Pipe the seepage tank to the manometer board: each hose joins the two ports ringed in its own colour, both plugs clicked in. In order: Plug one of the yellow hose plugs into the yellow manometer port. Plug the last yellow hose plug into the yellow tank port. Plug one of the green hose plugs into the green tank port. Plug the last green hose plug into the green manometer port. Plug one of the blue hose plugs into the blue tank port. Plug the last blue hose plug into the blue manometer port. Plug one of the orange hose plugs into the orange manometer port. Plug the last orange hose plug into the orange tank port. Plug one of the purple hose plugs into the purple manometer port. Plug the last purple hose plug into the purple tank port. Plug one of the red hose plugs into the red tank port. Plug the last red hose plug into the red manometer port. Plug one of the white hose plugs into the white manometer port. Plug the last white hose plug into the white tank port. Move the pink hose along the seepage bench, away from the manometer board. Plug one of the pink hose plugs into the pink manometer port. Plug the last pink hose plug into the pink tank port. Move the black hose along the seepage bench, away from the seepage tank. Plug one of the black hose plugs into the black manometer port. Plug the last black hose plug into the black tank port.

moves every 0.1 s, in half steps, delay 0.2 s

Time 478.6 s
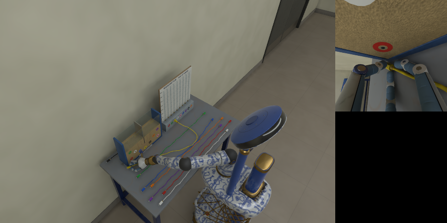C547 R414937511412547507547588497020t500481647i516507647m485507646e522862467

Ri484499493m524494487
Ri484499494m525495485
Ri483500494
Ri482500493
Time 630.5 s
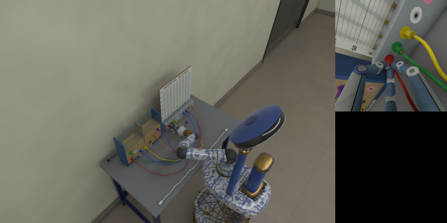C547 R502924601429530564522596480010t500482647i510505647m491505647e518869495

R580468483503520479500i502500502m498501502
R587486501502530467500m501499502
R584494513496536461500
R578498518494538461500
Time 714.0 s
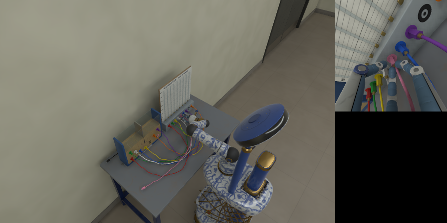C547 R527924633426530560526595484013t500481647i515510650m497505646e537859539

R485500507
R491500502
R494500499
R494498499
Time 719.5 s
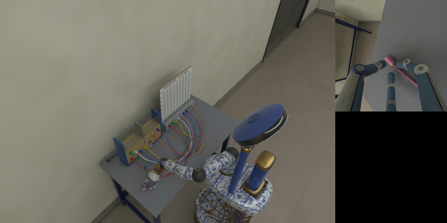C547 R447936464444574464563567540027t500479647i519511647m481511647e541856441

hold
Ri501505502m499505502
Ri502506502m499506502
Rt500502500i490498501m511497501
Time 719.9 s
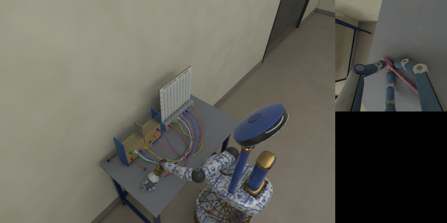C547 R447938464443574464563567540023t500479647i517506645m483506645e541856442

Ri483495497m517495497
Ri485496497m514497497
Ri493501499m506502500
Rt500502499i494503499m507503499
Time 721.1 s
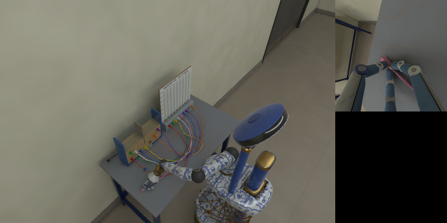C547 R447938464443574464563567540010t500483646i510503647m490503647e541857442

R520416515502512499500i490497497m510497497
R528404518502516499500i488496496m512496496
R534400529502520499500i487496495m513496495
R545418551503520497500i486496495m514497495e542440494
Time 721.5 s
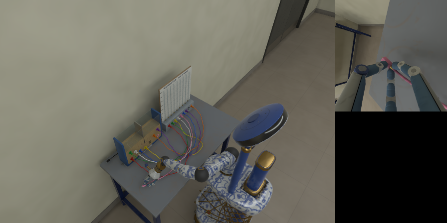C547 R451921466441575470566566535011t500482647i509504648m490504648e547845438

R552442574503520497500i486497495e530454501
R554464593502518499500e513466510
R558478600502516499500e501474517
R556486602502516499500
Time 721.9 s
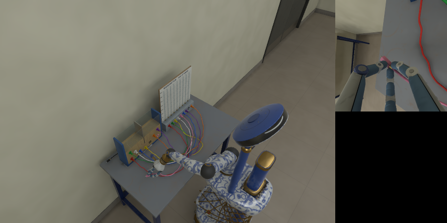C547 R460908478438576479571565527010t500482647i509503649m490503649e554836438

R557486603502518499500
R554486606500520500500e487480532
R550486604498520501500e481486534
R549488605500520503500e478488539
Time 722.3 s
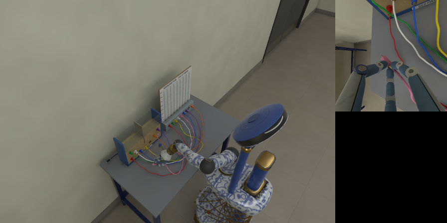C547 R472905500436576487574565518010t500482647i509503649m490503649e553830443

R547486604500522503500e478488545
R549486605500522503500e476488549
R549486605498522501500e474490553
R546486608498524501500e475492555
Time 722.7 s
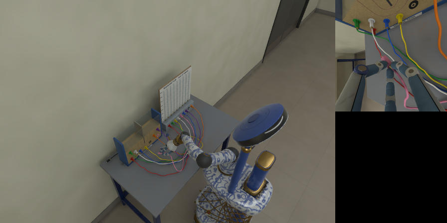C547 R482902522433574496574567506010t500482647i509503649m490503649e549827451

R543486608500528503500e477496553
R543486608500530503500e477498553
R540486604500532500500e479500549
R539488606500534500500e480502551
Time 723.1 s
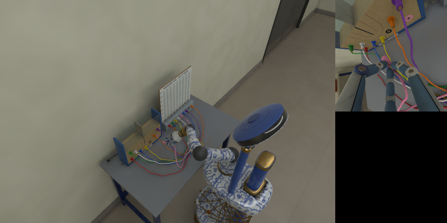C547 R492899545432573508572569491010t500482647i509503649m490503649e543825463

R536492603500534500500e480508551
R526518590502534499500e473524543
R512552573502536499500e465544527
R493584548502536499500e461564509
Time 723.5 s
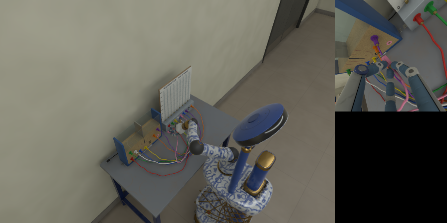C547 R500898568435573523568569474010t500482647i509503649m490503649e539825475

R475600523502532499500e463574490
R454590494502528499500
R440570472502524499500
R432546463501518502500
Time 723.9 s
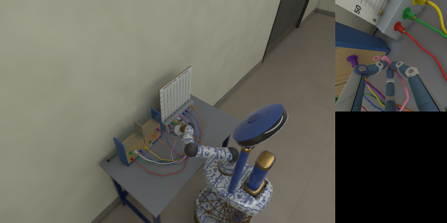C547 R498915578444573538560568458010t500481647i509503649m490503649e531837479

R435530466501510502500
R442520481
R454512494500502500500
R474506501
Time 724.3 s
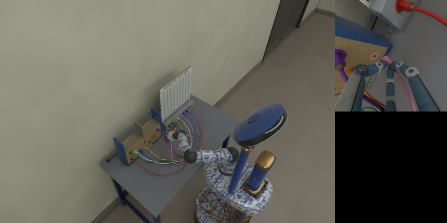C547 R484925572448573545555568452010t500481647i509503649m490503649e530845471

R490502501
hold
hold
hold
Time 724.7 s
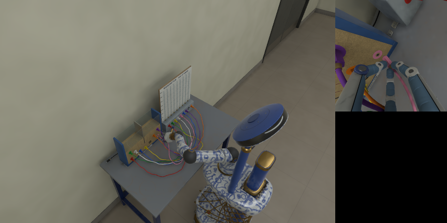C547 R479926572449573545555568451010t500481647i509503649m490503649e529846471

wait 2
R494498499508496509500
R490496501514492517500
R488496502512494511500
R491498505
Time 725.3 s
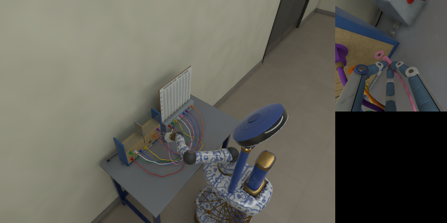C547 R479925572445569546552572455010t500481647i509503649m490503649e529848470

R492498506501500502500
R492500506
R491500508
R491500508
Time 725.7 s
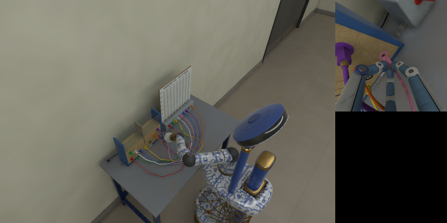C547 R477925573441565548550576459010t500482647i509503649m490503649e528852469

R491500508
hold
hold
hold
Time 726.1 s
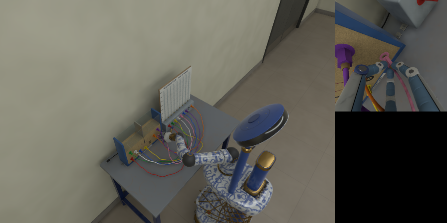C547 R476925573441565548550576459010t500482647i508505650m490504649e527853470

R494504505508502509500e496540483
R495506504518502521500e496578461
R495506504525500526500
R498504504526500528500
R497504505526500528500
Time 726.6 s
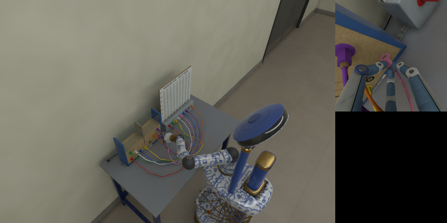C547 R476925574437557552544582463011t500482647i508506650m490505650e527860466

R494506505523500528500
R494504505515500518500
R495504507508500509500
R492502506504500505500
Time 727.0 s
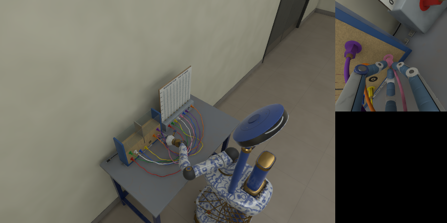C547 R476925573428535560527594479011t500481647i508506650m490505650e529882458

hold
hold
hold
R489502509
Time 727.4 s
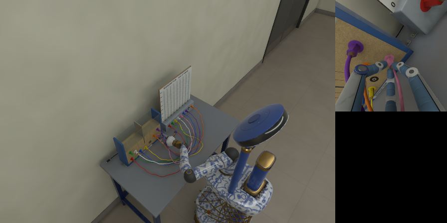C547 R476925573427530561524596482011t500481647i508506650m490505650e530886457

R486502512
R483500514
R482500515
R480504517
R482502515
